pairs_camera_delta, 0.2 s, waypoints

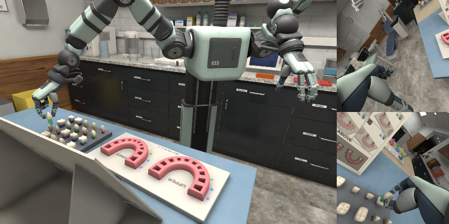R -410 9 670, -2 92 39, -76 24 -61, 5, tips 13 28 104, 13 54 105, 6 37 54, -9 35 48. L 352 -53 565, -2 92 39, -20 -39 90, 81, tips 13 10 103, 18 -89 104, 3 -89 105, -11 -90 102. Base. Camera 395, 2 -92 -39

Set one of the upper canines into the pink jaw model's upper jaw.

R: position x=+36 y=+5 z=-10 rotation rx=-0.1 ry=+8.5 rz=+3.0 grip=-5 thumb thumb_x=+1 thumb_y=+14 thumb_z=-5 index index_x=+2 index_y=-13 index_z=-4 middle middle_x=+0 middle_y=+1 middle_z=-1 ring ring_x=+0 ring_y=+1 ring_z=-1 | L: position x=-1 y=+0 z=+0 | base forward=+0 left=+0 turn_left=+0.0
